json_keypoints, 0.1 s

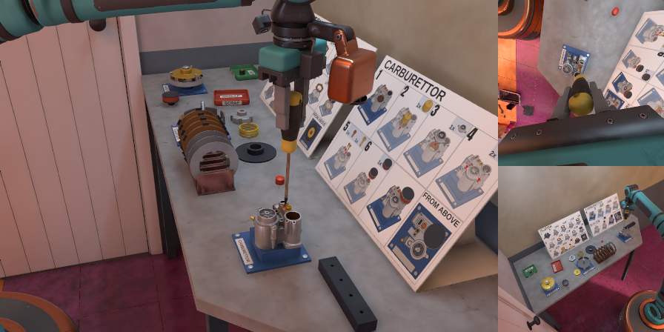R 745 -145 259, 0 0 -100, 82 57 0, 33. Camera 527 -830 581, 18 85 -50, 98 -21 0
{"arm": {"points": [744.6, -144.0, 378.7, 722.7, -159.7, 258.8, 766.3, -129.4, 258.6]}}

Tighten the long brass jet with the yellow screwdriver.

{"arm": {"points": [744.1, -145.6, 384.6, 726.5, -158.0, 264.5, 761.4, -132.0, 264.7]}}
